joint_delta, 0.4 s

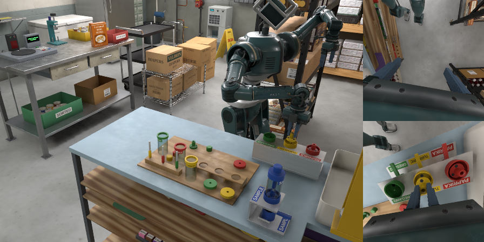R joints 65 59 -62 99 78 -98 115, 466 -331 164, 0 0 -100, 98 18 0, 17. L joints -14 124 40 129 -51 85 -126, 304 246 351, 0 0 -100, -1 100 0, 110. Torso joints 483. Base. Camera 1022 -1518 861, -66 59 -47, 66 75 1

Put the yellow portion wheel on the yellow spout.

R480497493495486523497497 B500500500
